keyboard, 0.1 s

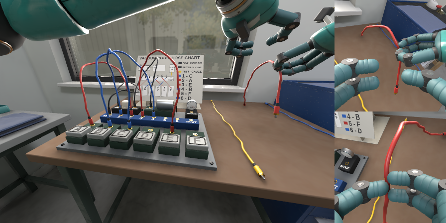R 348 20 371, -25 66 71, 97 13 21, 0, tips 0 -11 129, 12 5 130, -12 4 130. L 241 -40 331, 76 43 49, 62 -27 -74, 25, tips 0 22 129, 12 -21 131, -12 -20 131. Base. Head 0 23. Camera 251, 0 39 92, 100 0 0

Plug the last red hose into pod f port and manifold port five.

R> a11 r15 w9 i2 q3 l1 L> d4 f22 w2
